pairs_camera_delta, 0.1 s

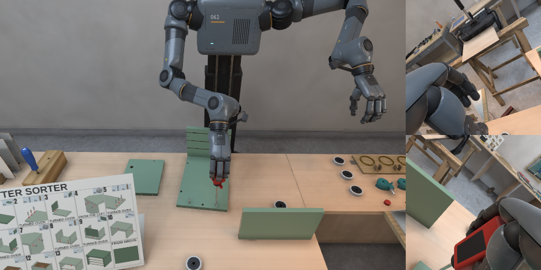R 62 121 857, -5 84 54, -1 54 -84, 32, tips -3 22 120, 25 66 124, 6 75 124, -14 66 121. L 535 -67 878, 2 85 53, -26 -51 82, 36, tips 17 -21 124, 26 -73 125, 6 -73 124, -15 -74 121. Base. Camera 830, 1 -78 -62

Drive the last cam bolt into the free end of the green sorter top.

R: position x=+0 y=+4 z=+3 rotation rx=+0.3 ry=+0.0 rz=+0.0 grip=-15 thumb thumb_x=+17 thumb_y=+43 thumb_z=-16 index index_x=-2 index_y=-23 index_z=-10 middle middle_x=+0 middle_y=-17 middle_z=-6 ring ring_x=+1 ring_y=-4 ring_z=-1 | L: position x=+0 y=+1 z=+0 rotation rx=+0.1 ry=+0.0 rz=+0.0 grip=+1 thumb thumb_x=+0 thumb_y=-1 thumb_z=-1 index index_x=+0 index_y=+0 index_z=+0 middle middle_x=+0 middle_y=+0 middle_z=+0 ring ring_x=+0 ring_y=-1 ring_z=+0
